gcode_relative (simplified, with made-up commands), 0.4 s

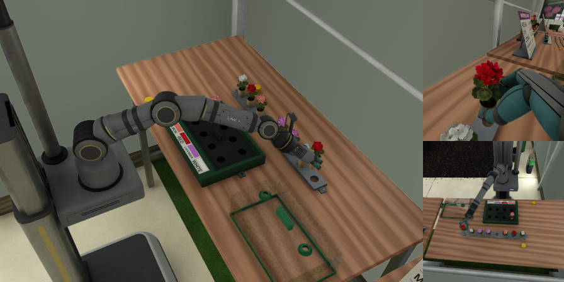R 706 -304 101, 64 9 -76, 14 -99 0, 23, tips 13 19 105, 18 54 105, 3 54 105. Base. Camera -7 -993 1116, 31 64 -70, 90 -44 -1

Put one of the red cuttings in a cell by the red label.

G91 G1 X-30.9 Y64.2 Z52.0 A0.0 B0.0 C0.0 S7.7
